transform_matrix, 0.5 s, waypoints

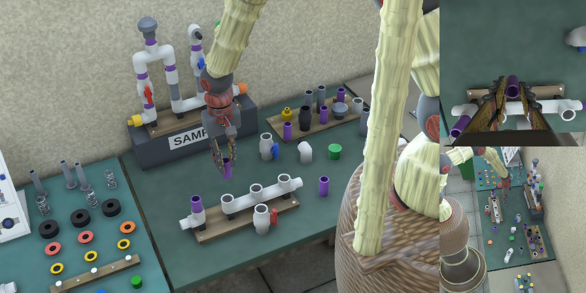R 524 266 123, 0 0 -100, 3 -100 0, 24. Base. Camera -493 565 1087, 73 -21 -65, -34 -94 -9
matrix: 1.000 0.029 -0.003 0.524 0.029 -1.000 0.002 0.266 -0.003 -0.002 -1.000 0.123; gripper: 0.024
base: 0.000 0.000 0.000

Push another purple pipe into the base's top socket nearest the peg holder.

matrix: 0.999 0.041 -0.002 0.459 0.041 -0.999 -0.002 0.164 -0.002 0.002 -1.000 0.173; gripper: 0.000
